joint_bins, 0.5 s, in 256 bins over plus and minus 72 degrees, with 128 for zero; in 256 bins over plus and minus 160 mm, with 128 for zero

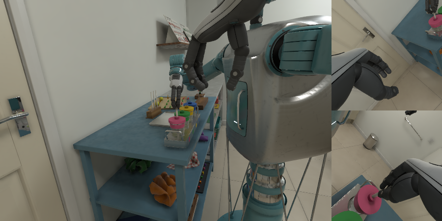R joints 51 48 -38 138 80 -75 -7, 356 -98 179, 7 12 -99, 19 97 13, 3, tips 16 39 125, 21 56 125, 3 58 126. L joints 102 106 -52 138 117 -80 8, 299 337 331, 0 0 -100, -87 50 0, 34, tips 15 -22 124, 21 -71 125, 5 -72 126. Torso joints 273. Base. Camera 382 656 378, 3 -96 -28, -100 -1 -7

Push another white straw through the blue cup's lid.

117 158 154 127 147 137 127 63 128 120 128 128 136 129 129 133 128 128 128 128 128 128 128 128 90 128 128 128 128 128 128 128 128 128 128 128 128 128
